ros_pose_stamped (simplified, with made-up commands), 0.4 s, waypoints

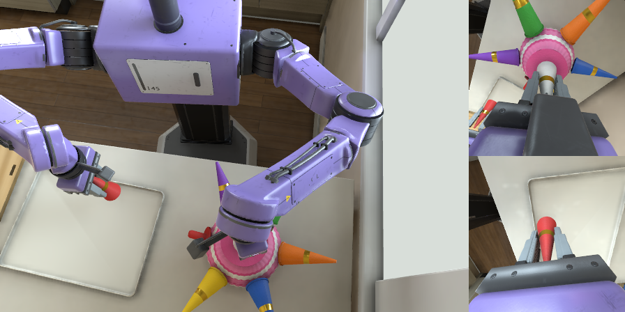R 404 -146 125, 2 14 -99, 100 -8 1, 31. L 526 196 217, 1 0 -100, 94 33 1, 33. Base. Camera 642 190 927, -38 -3 -93, -5 100 -1
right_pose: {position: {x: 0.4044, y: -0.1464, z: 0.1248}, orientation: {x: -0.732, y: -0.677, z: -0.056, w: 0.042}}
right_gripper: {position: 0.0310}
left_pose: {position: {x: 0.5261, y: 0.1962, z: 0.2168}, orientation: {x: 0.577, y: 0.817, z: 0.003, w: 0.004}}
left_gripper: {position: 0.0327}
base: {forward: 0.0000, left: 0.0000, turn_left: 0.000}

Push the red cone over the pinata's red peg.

right_pose: {position: {x: 0.4399, y: -0.0931, z: 0.1513}, orientation: {x: -0.713, y: -0.660, z: -0.186, w: 0.147}}
right_gripper: {position: 0.0263}
left_pose: {position: {x: 0.5265, y: 0.1965, z: 0.2088}, orientation: {x: 0.577, y: 0.817, z: 0.004, w: 0.001}}
left_gripper: {position: 0.0232}
